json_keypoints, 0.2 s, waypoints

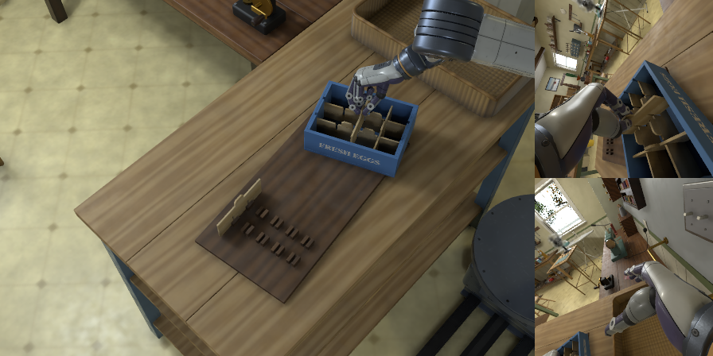R 508 -34 379, 33 82 -46, 92 -40 -4, 96, tips 15 -12 123, 21 106 124, 4 106 125, -13 107 122, -28 104 102. L 462 412 118, -10 44 -89, -89 -44 -12, 0, tips 15 -37 124, 23 -51 126, 6 -53 124, -10 -43 56, -21 -40 53. Base. Camera -134 1182 1281, 43 -35 -83, -68 -74 -5
{"right": {"points": [467.5, -132.6, 434.9, 454.4, -11.2, 381.5, 560.8, -57.2, 376.8], "thumb": [14.9, -12.0, 123.1], "index": [21.1, 105.6, 124.2], "middle": [3.9, 106.3, 125.3], "ring": [-12.5, 106.7, 121.6], "little": [-28.1, 104.3, 102.2]}, "left": {"points": [474.2, 359.3, 224.9, 452.9, 407.6, 116.6, 470.7, 416.5, 118.9], "thumb": [14.6, -37.5, 124.3], "index": [23.3, -50.9, 125.9], "middle": [5.7, -52.9, 124.5], "ring": [-9.9, -42.9, 56.5], "little": [-21.0, -39.6, 52.9]}, "base": [0.0, 0.0, 0.000]}

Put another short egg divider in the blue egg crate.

{"right": {"points": [467.0, -133.0, 434.8, 453.9, -11.6, 381.5, 560.3, -57.5, 376.8]}, "left": {"points": [473.7, 358.0, 210.0, 452.8, 406.2, 101.6, 470.6, 415.1, 104.0], "thumb": [16.6, -50.5, 120.0], "index": [21.6, -43.9, 123.7], "middle": [5.4, -47.4, 121.7], "ring": [-10.1, -43.2, 56.0], "little": [-20.8, -40.4, 52.9]}, "base": [0.0, 0.1, 0.000]}
